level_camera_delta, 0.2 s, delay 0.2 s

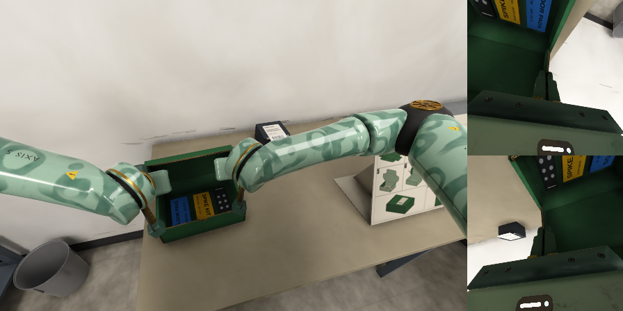R 0 388 366, -15 73 67, -98 -2 -19, 2. L -210 387 307, -22 72 65, -95 1 -32, 2. Base. Camera 569, 0 68 73, 100 0 0

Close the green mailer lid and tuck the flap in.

R507544467535501510498 L511546468536501507498 B500500500
